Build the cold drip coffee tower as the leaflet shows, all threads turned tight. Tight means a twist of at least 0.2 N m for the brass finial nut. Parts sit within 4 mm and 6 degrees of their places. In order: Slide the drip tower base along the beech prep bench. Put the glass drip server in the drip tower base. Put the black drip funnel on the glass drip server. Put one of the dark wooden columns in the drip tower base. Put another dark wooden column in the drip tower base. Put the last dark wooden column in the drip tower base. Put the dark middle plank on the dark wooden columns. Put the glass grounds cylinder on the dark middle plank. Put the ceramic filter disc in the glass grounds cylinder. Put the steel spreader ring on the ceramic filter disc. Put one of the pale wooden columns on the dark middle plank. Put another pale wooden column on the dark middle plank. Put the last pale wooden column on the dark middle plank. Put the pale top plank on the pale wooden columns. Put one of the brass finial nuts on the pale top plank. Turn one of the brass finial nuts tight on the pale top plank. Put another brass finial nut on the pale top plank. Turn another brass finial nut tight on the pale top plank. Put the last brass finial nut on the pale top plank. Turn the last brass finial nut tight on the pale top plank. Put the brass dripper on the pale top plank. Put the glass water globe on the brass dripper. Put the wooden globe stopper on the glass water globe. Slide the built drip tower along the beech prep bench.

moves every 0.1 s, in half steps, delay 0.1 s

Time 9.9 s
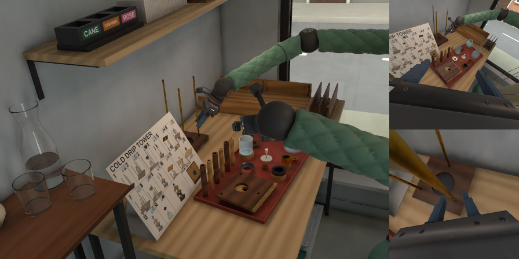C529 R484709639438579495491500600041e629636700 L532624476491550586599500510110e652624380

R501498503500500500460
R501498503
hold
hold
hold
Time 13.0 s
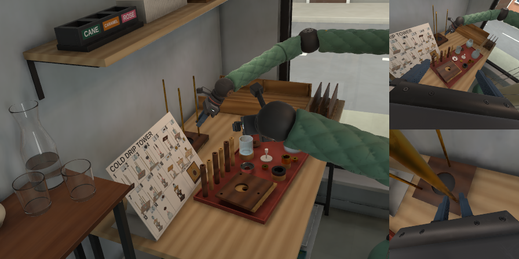C529 R484709638438579494491500600024e628637700 L532625476491550586599500510110e652624380

R504496502500502500500
R501496503500514500500
R498498504499530502500
R498500504499542502500
R501502503500550500500
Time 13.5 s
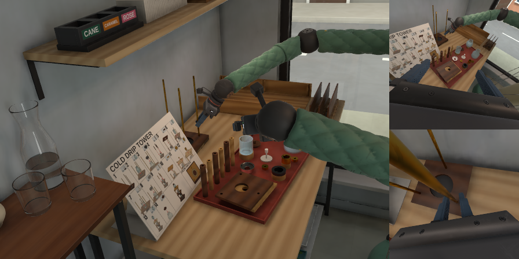C529 R484709639438578505509500600024e626636697 L532624476491550586599500510110e652624380

R501502503502558501500
R502502505502562501500
R502502505501564503500
R504502506501566503500
R506502502502566501500
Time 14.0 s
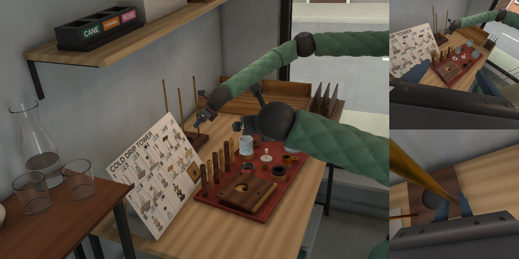C529 R484711640450578538561500580024e618637683 L532624476491550586599500510110e652624380

R505502504502564501500
R505502504502562501500
R507502505502556501500
R506500502500548500500
R506500502500540500500
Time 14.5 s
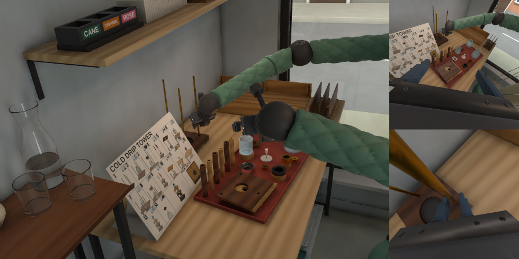C529 R484712641475577559592500539024e610641664 L532624476491550586599500510110e652624380

R506498502502524501500
R506498502502508501476
R506496502500500500500
hold
hold
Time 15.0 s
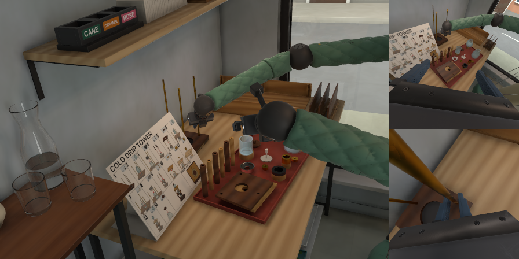C529 R484712641481577561596500529008e609642660 L532624476491550586599500510110e652624380

hold
hold
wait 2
R517498507
R533498514
R552498521
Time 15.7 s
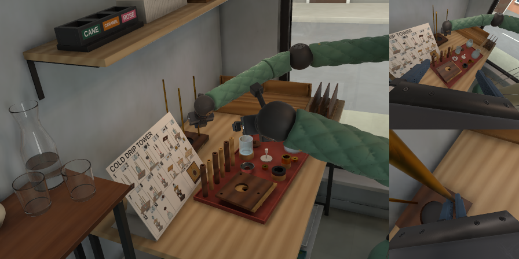C529 R485712641480577561595500530008e609641663 L532625476491550586599500510110e652624380

R565498527
R566498529
R565498531
R562498532
R557498530
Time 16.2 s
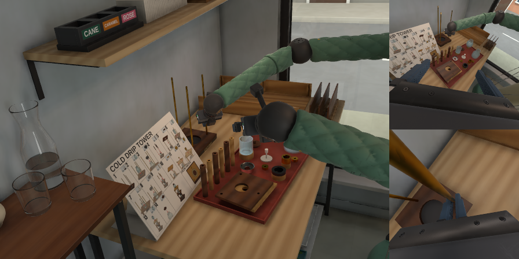C529 R497712645480577561595500531008e616639679 L532624476491550586599500510110e653624379

R558498528
R558498528
R558498528
R556498527
R556498527
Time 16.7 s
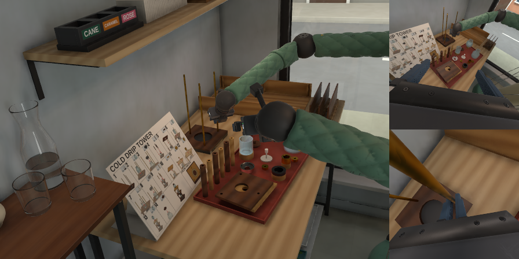C529 R510712650481577561595500530008e622638690 L532624476491550586599500510110e652624379

R558498528
R556498527
R557498525
R558498526
R558498526
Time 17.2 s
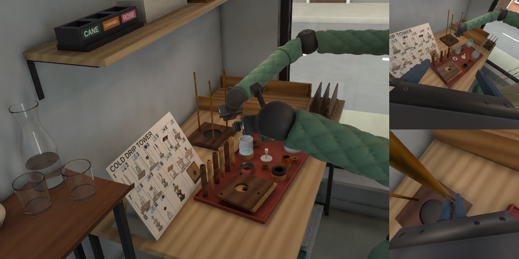C529 R521712655481577561595500530008e629637701 L532624476491550586599500510110e652624380

R558498528
R558498528
R558498528
R557498525
R553498524
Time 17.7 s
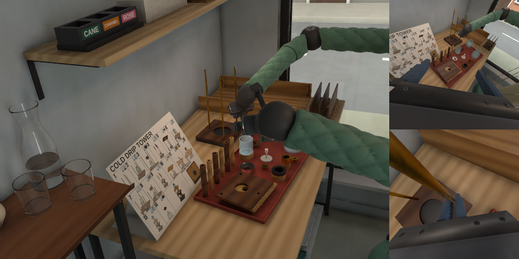C529 R534712659481577561595500530008e637636710 L532624476491550586599500510110e652624380

R545498521
R530498517
hold
R512498507
hold
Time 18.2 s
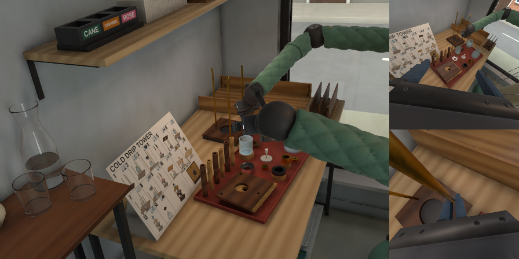C529 R539712662481577561595500530008e640636713 L532624476491550586599500510110e652624380

hold
hold
R504496502500500500500
hold
hold
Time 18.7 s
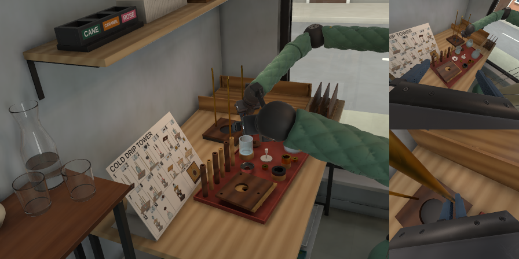C529 R539712662481577561595500530008e639636713 L532624476491550586599500510110e652624380

hold
R502498501
hold
hold
hold
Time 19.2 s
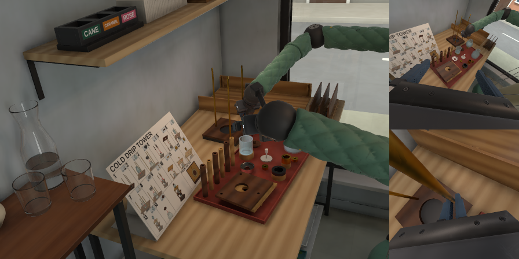C529 R539712662481577561595500530008e639636713 L532624476491550586599500510110e652624380

R502498501500500500532
hold
hold
hold
hold
R509486495
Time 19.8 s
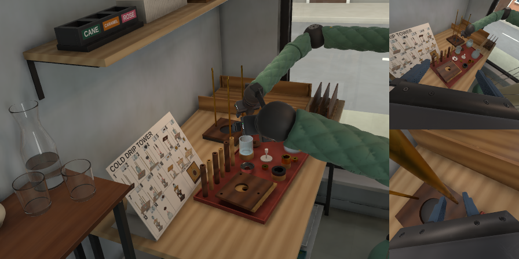C529 R539712661481577561595500530040e639636712 L532625476491550586599500510110e652624380

R519468486500502500500
R528448468500500500500
R532438453500494500530
R545438438498486499500
R560446434496482498500
